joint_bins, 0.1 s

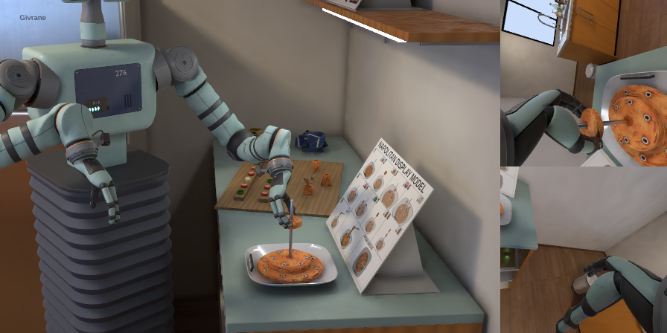R joints 38 56 -33 133 78 -115 100, 420 -204 250, 0 0 -100, 100 0 0, 81, tips 13 -10 103, 18 89 104, 3 90 105. L joints 22 31 -11 103 62 -80 -23, 524 233 148, 40 23 -88, -50 87 0, 47, tips 13 -9 104, 17 -68 105, 3 -69 105. Torso joints 339. Base. Camera 1537 -735 752, -73 61 -32, 64 77 0

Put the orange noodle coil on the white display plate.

128 128 128 128 128 128 128 255 128 128 128 128 128 128 128 128 128 125 125 126 120 123 140 119 102 128 128 128 128 128 128 128 128 128 128 128 128 128
